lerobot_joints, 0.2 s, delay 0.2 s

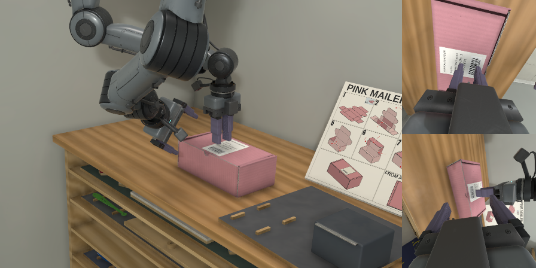R joints -30 23 -66 99 52 -4 -72, 172 -41 163, 80 24 -55, 57 -2 82, 94. L joints 3 1 -49 83 -8 -81 -34, 314 -41 121, 5 0 -100, -100 2 -5, 28. Torso joints 698. Base. Camera -646 -1022 603, 63 70 -33, 75 -66 4
{"right_j1.pos": -30.3, "right_j2.pos": 23.4, "right_j3.pos": -66.1, "right_j4.pos": 98.6, "right_j5.pos": 51.6, "right_j6.pos": -3.6, "right_j7.pos": -71.9, "right_grip.pos": 100, "left_j1.pos": 2.8, "left_j2.pos": 1.5, "left_j3.pos": -48.9, "left_j4.pos": 82.6, "left_j5.pos": -8.3, "left_j6.pos": -81.4, "left_j7.pos": -34.1, "left_grip.pos": 29, "t1.pos": 698.0, "forward.pos": 0.0, "left.pos": 0.0, "turn_left.pos": 0.0}

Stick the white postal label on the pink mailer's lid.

{"right_j1.pos": -30.3, "right_j2.pos": 23.4, "right_j3.pos": -66.1, "right_j4.pos": 98.5, "right_j5.pos": 51.6, "right_j6.pos": -3.6, "right_j7.pos": -71.8, "right_grip.pos": 100, "left_j1.pos": -4.5, "left_j2.pos": 2.6, "left_j3.pos": -38.1, "left_j4.pos": 97.5, "left_j5.pos": -13.4, "left_j6.pos": -92.5, "left_j7.pos": -39.7, "left_grip.pos": 72, "t1.pos": 698.5, "forward.pos": -0.1, "left.pos": 0.1, "turn_left.pos": 0.0}
